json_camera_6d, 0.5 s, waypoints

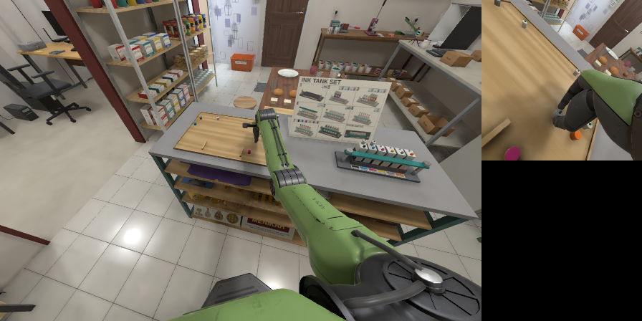R 78 -114 838, 0 66 75, -4 -75 66, 5, tips 15 32 124, 16 62 126, 7 43 74, -10 40 67. Base. Camera 584, 0 -66 -75
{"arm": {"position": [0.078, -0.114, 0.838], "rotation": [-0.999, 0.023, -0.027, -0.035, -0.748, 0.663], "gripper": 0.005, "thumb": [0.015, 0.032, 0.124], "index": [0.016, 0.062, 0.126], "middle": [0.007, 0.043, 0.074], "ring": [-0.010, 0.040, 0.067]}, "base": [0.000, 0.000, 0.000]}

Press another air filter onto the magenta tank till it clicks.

{"arm": {"position": [0.079, -0.112, 0.840], "rotation": [-0.999, 0.023, -0.025, -0.034, -0.749, 0.662], "gripper": 0.000, "thumb": [0.015, 0.038, 0.123], "index": [0.016, 0.054, 0.124], "middle": [0.007, 0.043, 0.069], "ring": [-0.010, 0.040, 0.062]}, "base": [0.000, 0.000, 0.000]}
